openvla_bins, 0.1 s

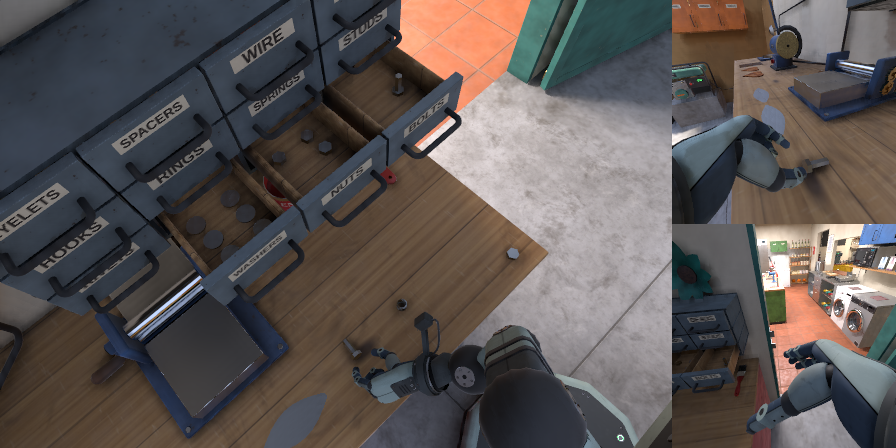R 454 -317 500, -65 53 54, -23 -82 53, 81, tips 13 -10 103, 18 89 104, 3 90 105, -11 90 102. L 54 245 809, -40 -13 91, 73 -65 23, 20, tips 12 -17 104, 13 -62 105, 6 -37 62, -8 -34 55. Camera 891, -9 -42 -90

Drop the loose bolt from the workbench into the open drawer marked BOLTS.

128 128 128 128 128 128 255 128 128 128 128 128 128 128 128 128 128 128 128 124 126 137 128 128 128 62 128 128 128 128 128 128 128 128 128 128 128 128
